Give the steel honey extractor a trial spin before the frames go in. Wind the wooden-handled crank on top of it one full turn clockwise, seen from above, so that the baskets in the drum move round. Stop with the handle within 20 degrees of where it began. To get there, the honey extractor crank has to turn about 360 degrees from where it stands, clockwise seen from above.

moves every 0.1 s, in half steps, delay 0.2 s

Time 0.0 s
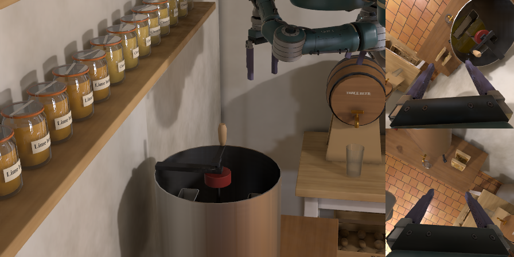C524 R624663750469595491482504598080e690622780 L546658706500600500416500446080e558618656

hold
L496502500502494500500
L490506497502486502500
L480514495504472504500
L470522494508458506500
L462526492510446509500
L460530492509442511500
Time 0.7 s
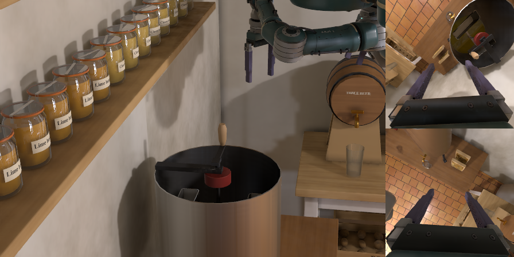C524 R624663750469595491482504598080e690622780 L543660706498600502424500434080e558619655

L460532490507442512500
L462532490505442512500
L462532490505442512500
L463532488503442514500
L465534486501442514500
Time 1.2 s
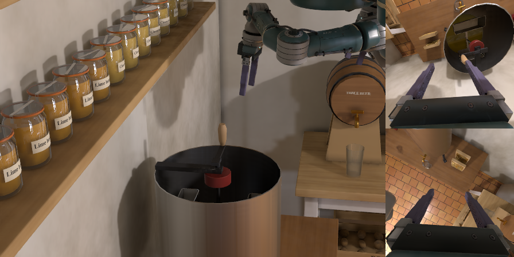C524 R624663750469595491482504598080e690622780 L532670703485599504473500404080e559620649

L467534486501442514500
L467536486499442514500
L469536486497442514500
L471534486497446514500
L473530487497450512500
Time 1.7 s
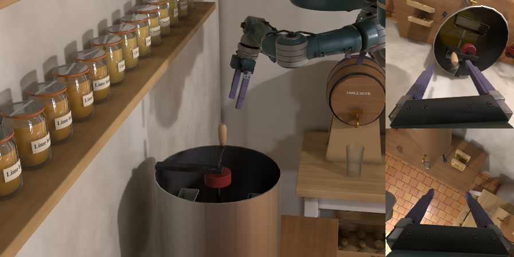C524 R624663750469595491482504598080e690622780 L523678700474596494521499402080e559622651

L479524489495460510500
L486518491496472506500
L494510496498484504500
L498504498
hold
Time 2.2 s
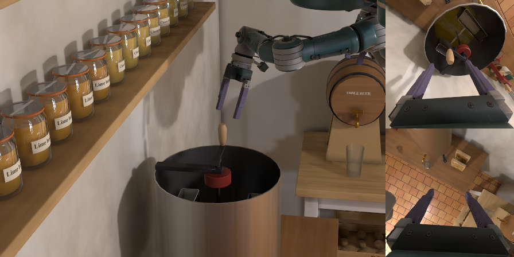C524 R624663750469595491482504598080e690622780 L518685697471594480556500417080e558627658

hold
L498502500500500500486
L494512496
L490526491500500500478
L483544487
L479558485502500500476
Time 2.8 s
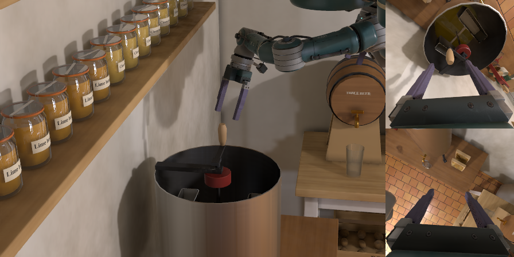C524 R624663750469595491482504598080e690622780 L517686697470593480556500417080e558627658

L479560485
L483552487500500500485e502510506
L486538491
L492524496
L496512496
